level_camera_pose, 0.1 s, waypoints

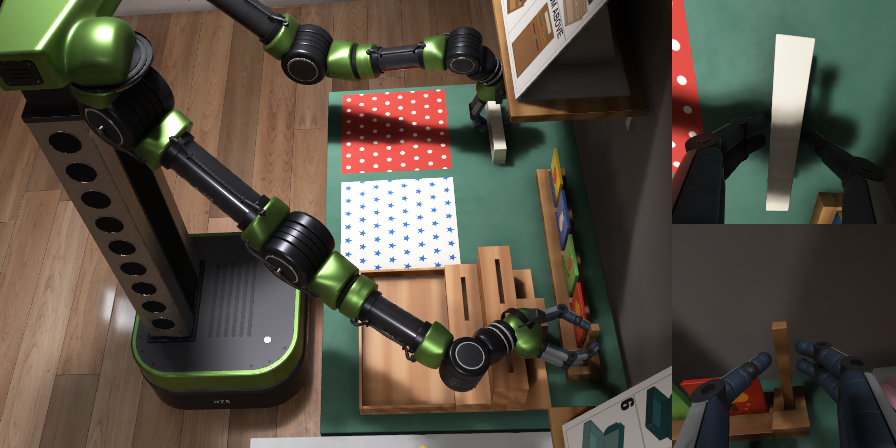R 322 1304 667, 98 20 -3, -4 1 -100, 26, tips 0 -22 146, 12 21 147, -12 21 147. L 238 1394 1270, 4 100 0, 100 -4 -1, 38, tips 0 28 145, 12 -27 146, -12 -27 146. Base. Camera 1433, -7 81 58, 100 9 0
R580826417598520497496501400026t500500500i500500500m500500500 L560848567504600500600496499038t500500500i500500500m500500500 B500500500

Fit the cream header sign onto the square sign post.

R580826417598522497497500400027i500501500m500501500 L560848568505600500600495499038t500501500 B500499500
